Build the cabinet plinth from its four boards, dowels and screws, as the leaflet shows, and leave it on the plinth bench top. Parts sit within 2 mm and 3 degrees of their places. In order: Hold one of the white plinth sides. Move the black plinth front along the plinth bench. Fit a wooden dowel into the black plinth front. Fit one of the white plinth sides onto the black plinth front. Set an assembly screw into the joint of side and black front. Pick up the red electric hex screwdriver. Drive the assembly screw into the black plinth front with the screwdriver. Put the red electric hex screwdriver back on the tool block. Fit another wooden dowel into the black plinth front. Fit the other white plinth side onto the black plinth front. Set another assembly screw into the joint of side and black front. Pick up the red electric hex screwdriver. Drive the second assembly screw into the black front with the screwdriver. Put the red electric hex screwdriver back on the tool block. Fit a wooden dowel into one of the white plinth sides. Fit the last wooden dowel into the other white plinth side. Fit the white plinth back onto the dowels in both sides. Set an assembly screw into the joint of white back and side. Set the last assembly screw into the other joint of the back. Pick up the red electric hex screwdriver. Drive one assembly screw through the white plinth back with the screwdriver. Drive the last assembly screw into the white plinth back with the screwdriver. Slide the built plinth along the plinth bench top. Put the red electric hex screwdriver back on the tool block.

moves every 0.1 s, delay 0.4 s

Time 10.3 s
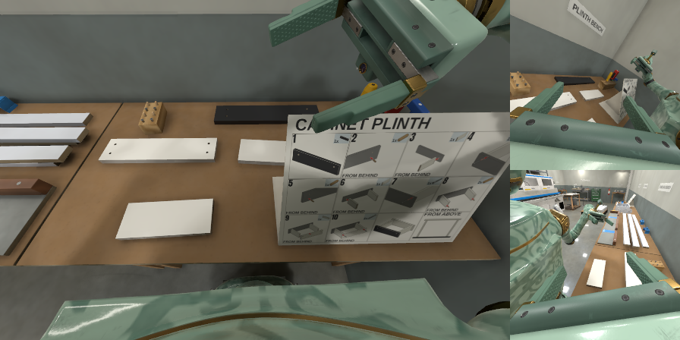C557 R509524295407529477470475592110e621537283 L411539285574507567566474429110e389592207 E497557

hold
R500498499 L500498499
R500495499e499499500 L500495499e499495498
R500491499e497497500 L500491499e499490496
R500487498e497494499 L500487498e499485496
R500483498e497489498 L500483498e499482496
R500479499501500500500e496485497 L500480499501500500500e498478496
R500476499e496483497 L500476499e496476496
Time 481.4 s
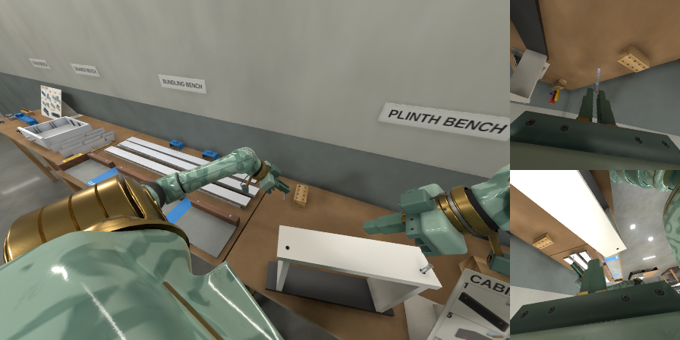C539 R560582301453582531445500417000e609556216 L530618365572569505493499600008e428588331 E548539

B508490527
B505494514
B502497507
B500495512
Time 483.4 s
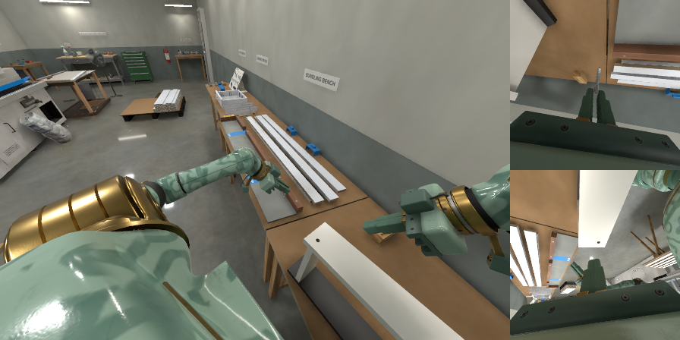C539 R560582301453582531445500417000e611556219 L530618365573569505493499600008e427588328 E548539

hold
hold
hold
hold
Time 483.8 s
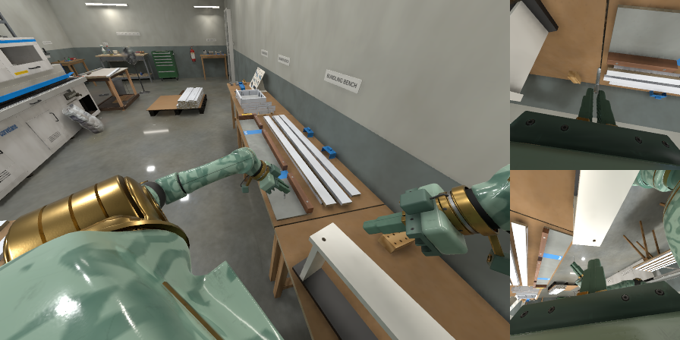C539 R560582301453582531445500417000e611556219 L530618365572569505493499600008e427588329 E548539

L501486496500505499500
L502471492499510498500
L503461489499514497500
L503457485499516497500
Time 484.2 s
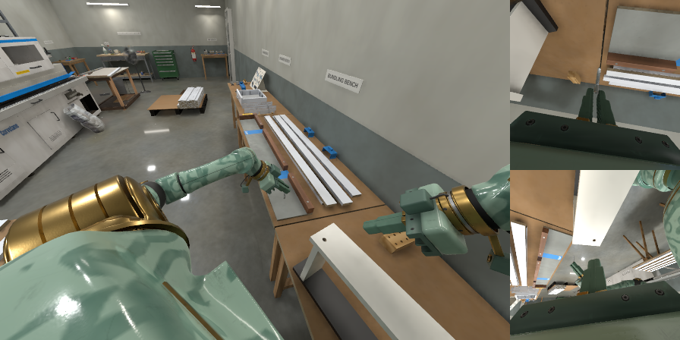C539 R560582301453582531445500417000e611556219 L530618365572569505493499600008e427588328 E548539

L505456481500517497500
L507458476500517497500e510488513
L509465468500517498500e514493511
L511473460500517499500
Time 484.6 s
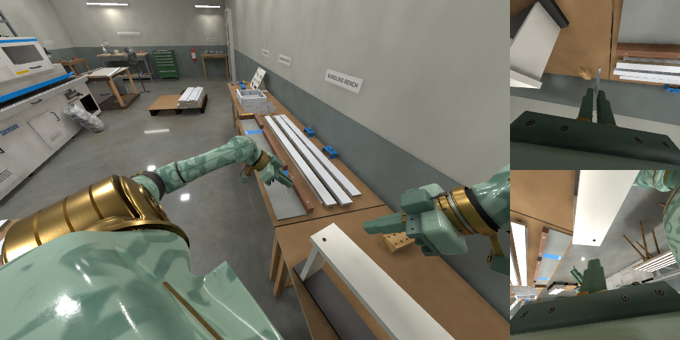C539 R560582301453582531445500417000e611556219 L531605361575566493509500600008e427583332 E548539

L513483455501517500500
L514491452501517500500
L515496451501516500500
L514500451501516501500
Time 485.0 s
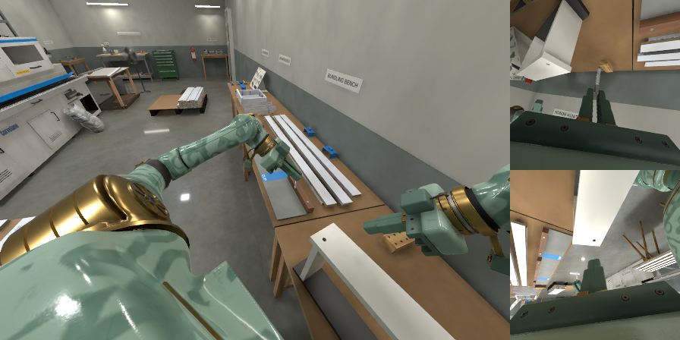C539 R560582301453582531445500417000e611556219 L535589350573564475534499594008e430577338 E548539

L514503451501516501500e531511502
L513505453501515502500e532512500
L511510461502513502500e528511498
L508513470502510502500e522510497
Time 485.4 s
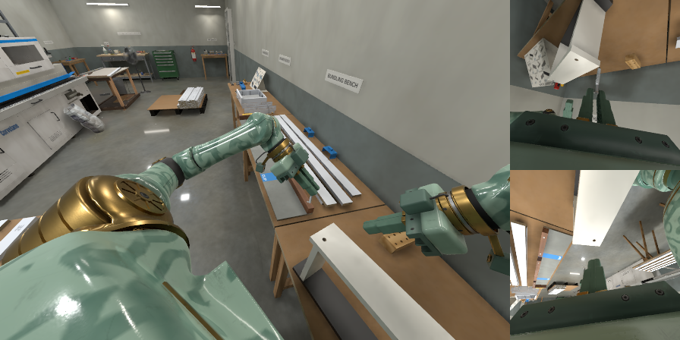C539 R560582301453582531445500417000e611556219 L541585329564565459556498583008e439578341 E548539

L504508483501506501500
L501502494
hold
L499500500
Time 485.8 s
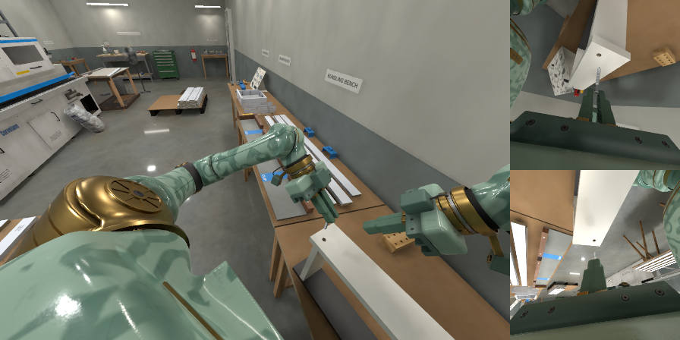C539 R560582301453582531445500417000e611556219 L547590309551568447573499568008e454583341 E548539

hold
L500505502
L500510503500500501500
L500512503
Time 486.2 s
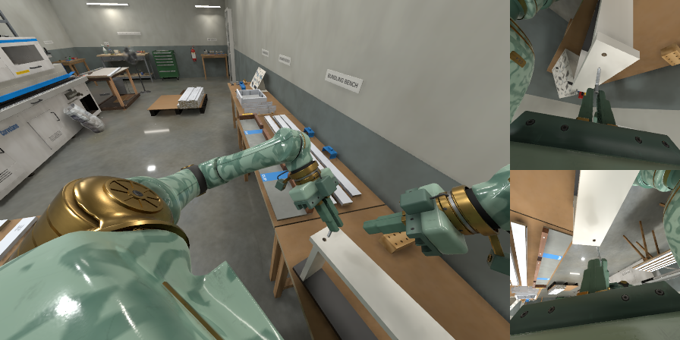C539 R560582301453582531445500417000e611556219 L547590308549568446574499567008e456584341 E548539

L500511503500499501500
L500507502
hold
hold
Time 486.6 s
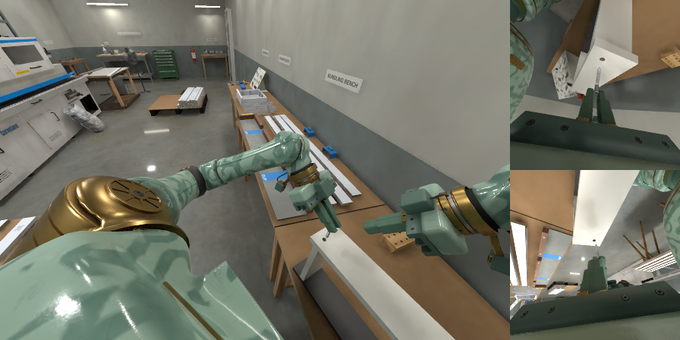C539 R560582301453582531445500417000e611556219 L547593309549569446575499567008e455585340 E548539

hold
L500502500
L500505500
L499506500
L499505500
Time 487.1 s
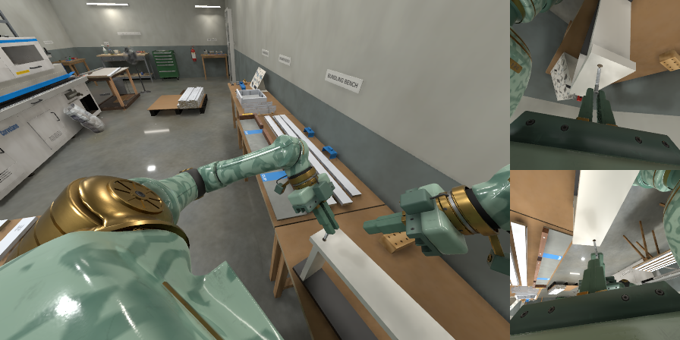C539 R560582301453582531445500417000e611556219 L547596309549569446574500567008e454586340 E548539

L500506500
L500506499
hold
hold
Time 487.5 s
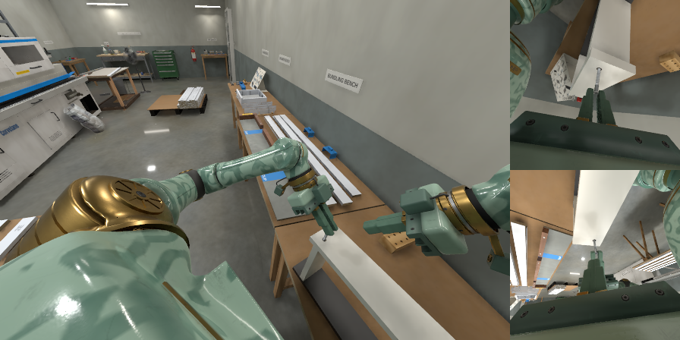C539 R560582301453582531445500417000e611556219 L547598310549569446574500567008e454587339 E548539

hold
L500502500
L500504500
L500505500
L500505500
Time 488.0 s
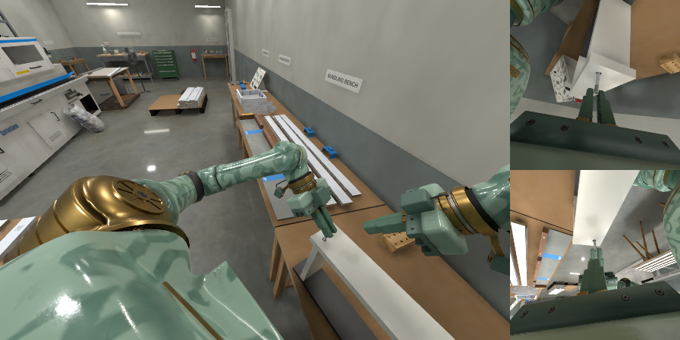C539 R560582301453582531445500417000e611556219 L547600309549569446574500567008e453588338 E548539

hold
L499501500
hold
hold
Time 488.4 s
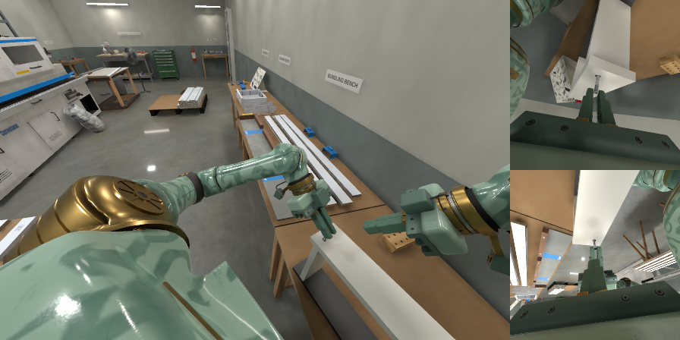C539 R560582301453582531445500417000e611556219 L547602310549569446574500567008e453589338 E548539

L500501500501500500513
hold
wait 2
L499499499
L499494499
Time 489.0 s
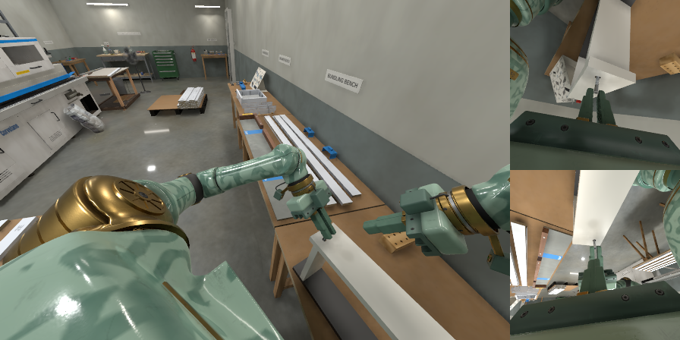C539 R560582301453582531445500417000e611556219 L547602310549569447574499567014e453589337 E548539

L499489500
L498486502
L496484503
L494483505
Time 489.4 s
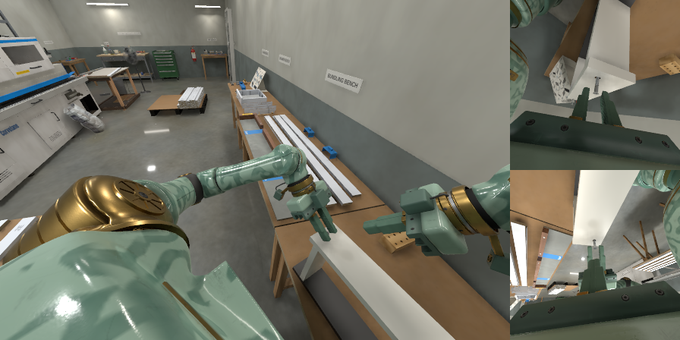C539 R560582301453582531445500417000e611556219 L547602309549569447574499567021e453589337 E548539

L493483507
L495489505
L498496501500501501500
hold
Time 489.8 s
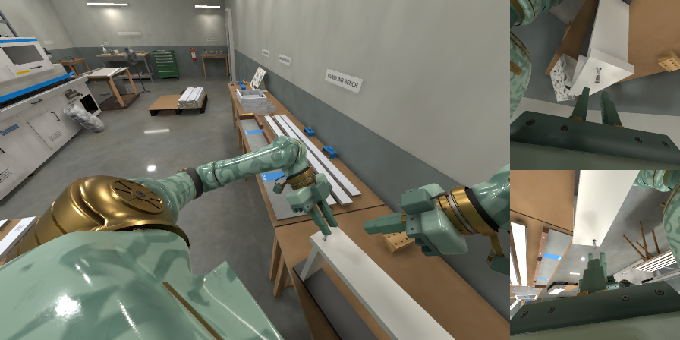C539 R560582301453582531445500417000e611556219 L546595311549569447574499568021e452584340 E548539

hold
L500500500
hold
Re498507501
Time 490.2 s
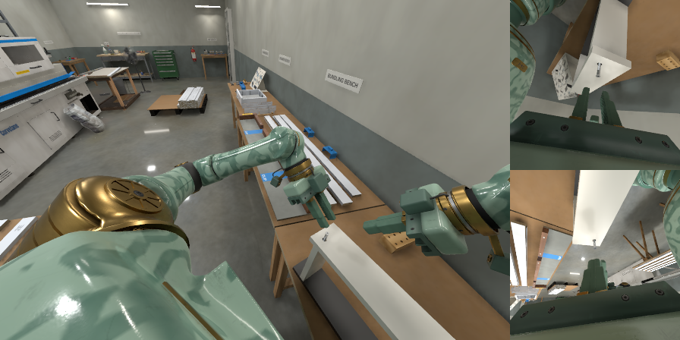C539 R560582301453582531445500417000e611556219 L545592312548569447574500567021e452582342 E548539

Re493520504
Re488529507
Re485531509 Le500504498
Re484530509
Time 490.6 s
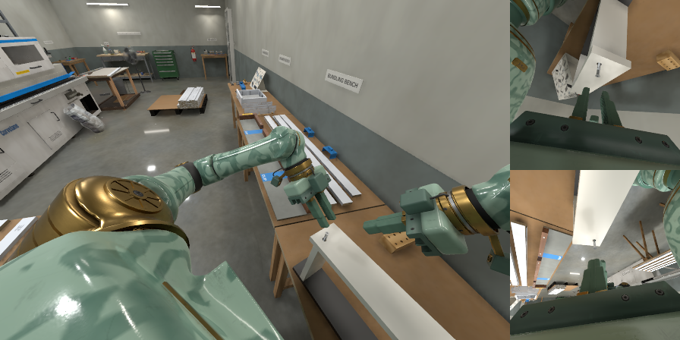C539 R560582301453582531445500417000e611557219 L545592313548569447574500567021e452582342 E548539

Re482528510
R500500499e485520508
Re492509504
hold
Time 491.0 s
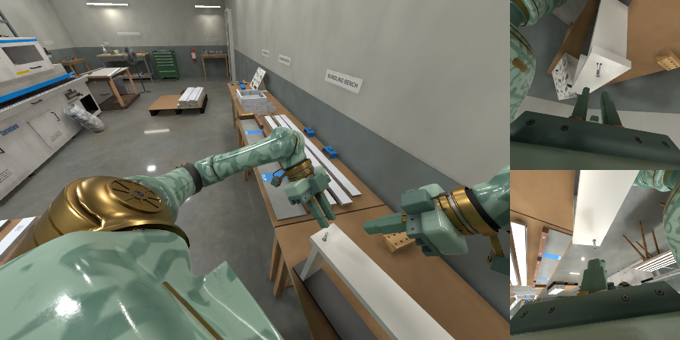C539 R560582301453582531445500417000e605570222 L545592312548569446574500567021e452583341 E548539

hold
R509501487 L505491496
R519501473 L512484491
R527501462 L522487484
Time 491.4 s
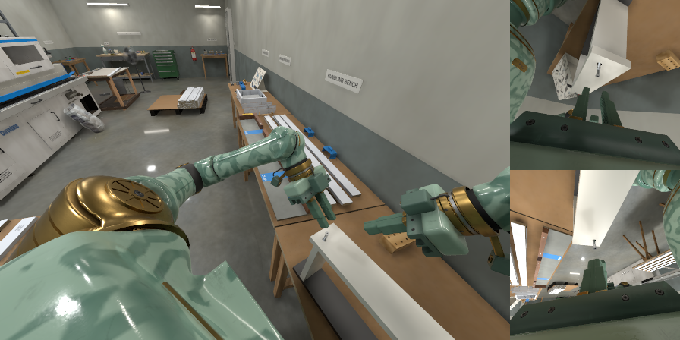C539 R560582301453582531445500417000e601575224 L545592313548569447574500567021e452583341 E548539

R531501458500501501500e517504457 L527497481
R531501457501504502500e513507451 L523508485
R530501459502507504510e509508447 L515514490
R527501464503511505506e504509447 L507510495
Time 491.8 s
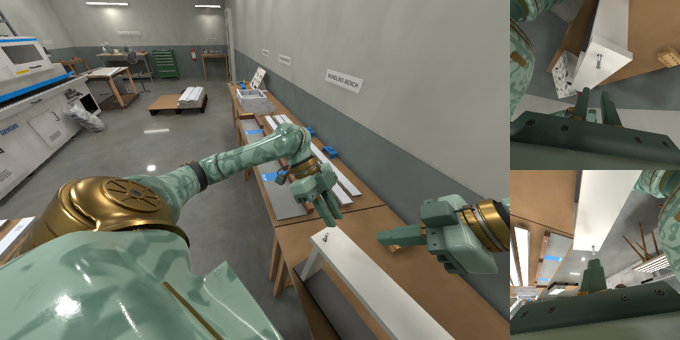C539 R567583291453582532444500417000e606576214 L550588309548569447574500567021e459582342 E548539

R523500469503515506500e499510450
R522500471503516507507e496509452
R522500472503516507511e493507453
R523500473503517506500e491504454
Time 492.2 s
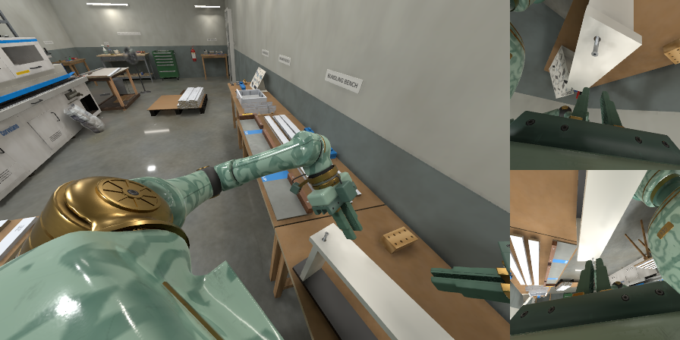C539 R578583275453579538438500422005e610579197 L557592304548570446574500567021e466585340 E548539

R523500473502517506506e489501455
R522501472501517506500e487499456 L499500499
R522501473501517505505e485497458
R523501473500517505500e484495460
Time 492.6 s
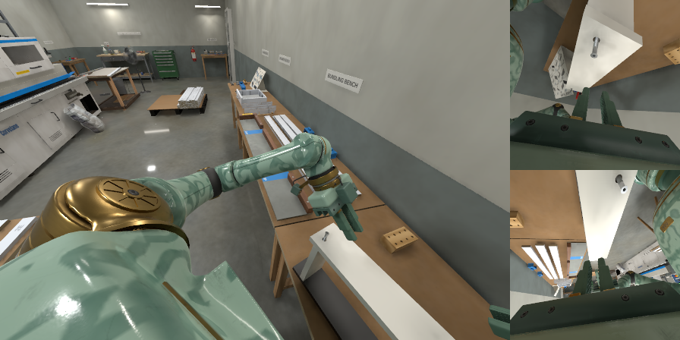C539 R590583261458572555418496442013e607583171 L557592305548569447574500567021e467585340 E548539

R523501472500517505505e483494463
R523502472499518504500e481496465
R523502472499518504506
R523502472499518504500
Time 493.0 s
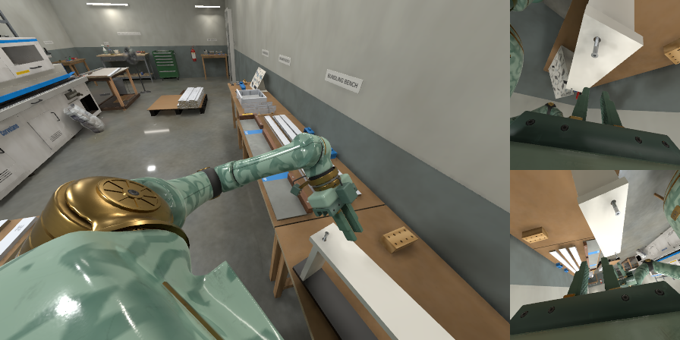C539 R598584251467568565408491462024e602582156 L557592304548569447574500567021e467586340 E548539

R522502472498518504505
R522503472497518503500e481504484
R523503471497518503505e482506488
R523504471497518503500e483505489
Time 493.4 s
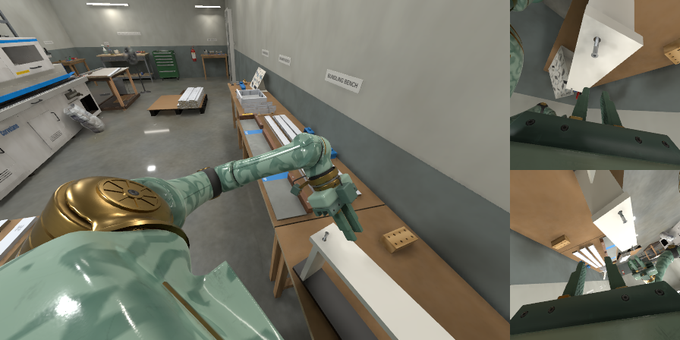C539 R609584238481567572402484489035e594580141 L557592304548569447574500567021e467585340 E548539

R523504471496518503505e485503490
R523504470496518503500
R522504470496518502506
R522505470495518502500
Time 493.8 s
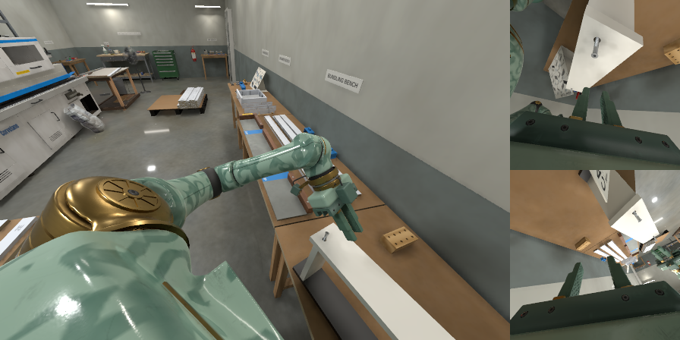C539 R620585224499569572404479519045e584581132 L557592304548569447574500567021e467585340 E548539

R522505470495518502505
R522506469495518502500
R521506469495518501505
R521506469494518501500e494501497
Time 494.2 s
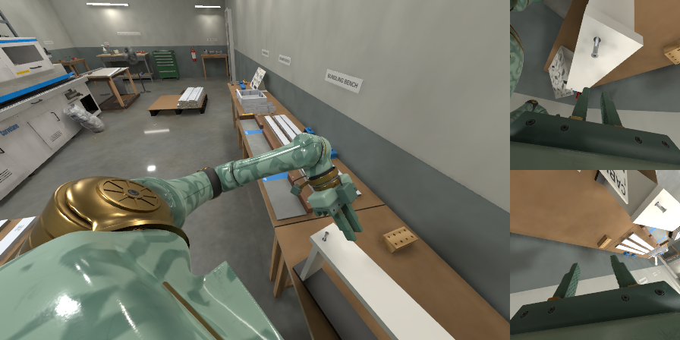C539 R628587213514573567412478542056e579582129 L557592304548569447574500567021e467585340 E548539

R520506469494518501506
R519507469494518500500
R519509468494518500500
R519509467494517500500
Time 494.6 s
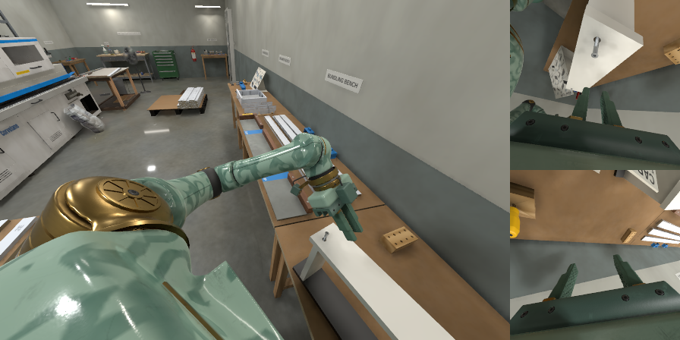C539 R638589200529578556427480566066e575581126 L557592304548569447574500567021e467585340 E548539

R518510467493517500500
R517511467492517499500
R517513466493517499503
R517517462494514499500e495509503
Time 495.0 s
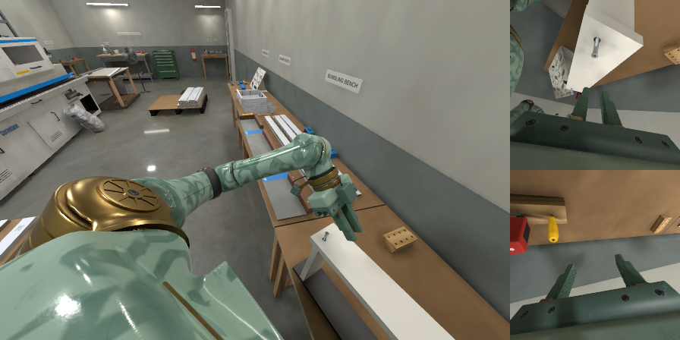C539 R648593184543583537451487586072e573581124 L557593304548569447574500567021e467586340 E548539

R518522457495511499500
R518525455497506499500
R517525457499502499500
R514523462
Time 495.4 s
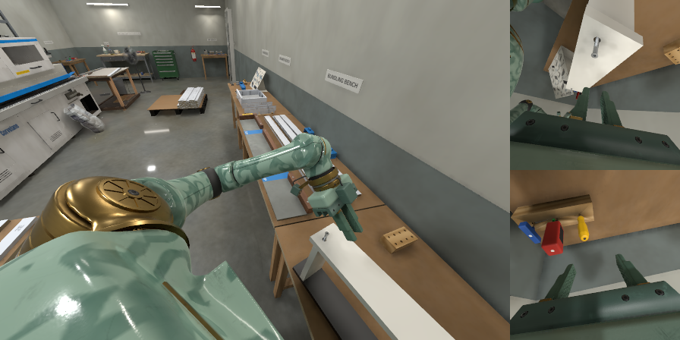C539 R656599168550585517473497596075e571582124 L557592304548569447574500567021e467586340 E548539

R511519469
R507510483
R502503495
hold
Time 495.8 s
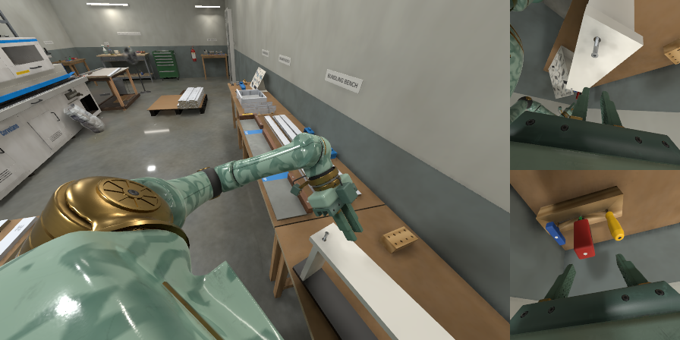C539 R663610150551585512478499598075e568587127 L557592304548569447574500567021e467585340 E548539

hold
hold
hold
hold
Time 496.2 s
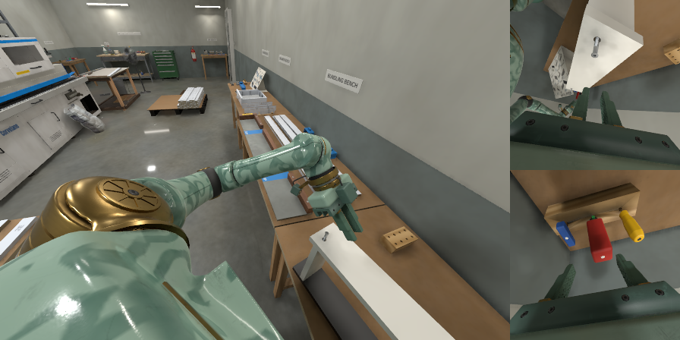C539 R665613145552585512478500598075e568588127 L557592304548569447574500567021e466585340 E548539

R501500501
hold
R500499500
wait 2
E495500
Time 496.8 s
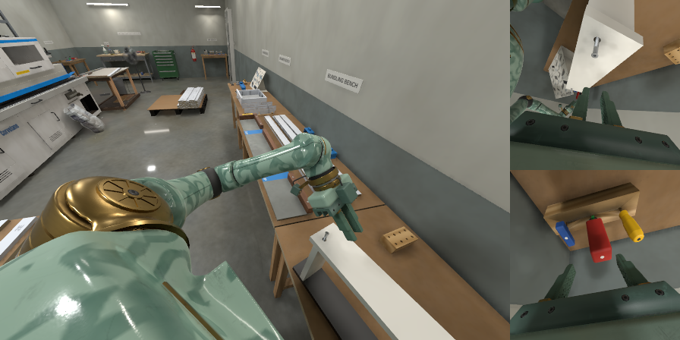C539 R665613146552585512478500598075e568588127 L557592304548569447574500567021e467585340 E548539

E479499
E454498
E425496
E397495
E373494
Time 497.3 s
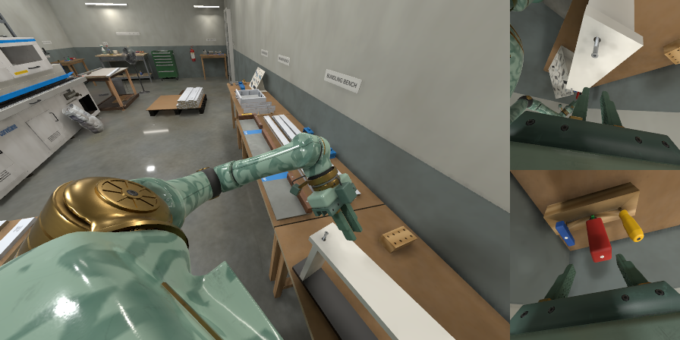C539 R666613148552585513477500597075e569588128 L557592305549569447574500568021e465585340 E547539

E353493
E339492
E332491
E331491
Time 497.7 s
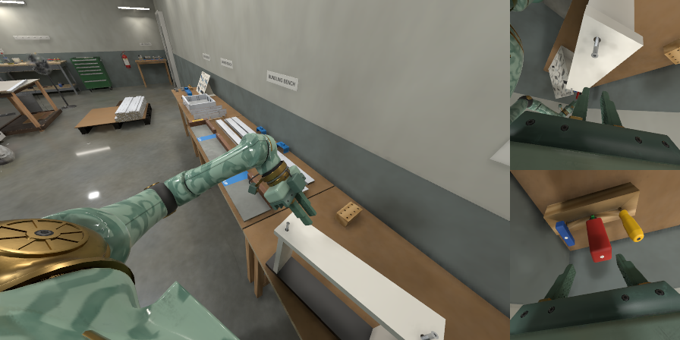C538 R685613219542585532440500580075e604588163 L522593321566569471541500591021e424586317 E524538

E336492
E348492
E366493
E389494
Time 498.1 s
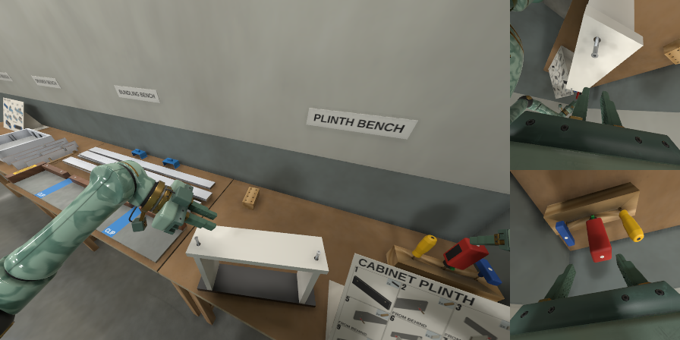C536 R656614329516585551405500530075e623589236 L464593316570569515480500598021e388587256 E488536

E416496
E446498
hold
hold
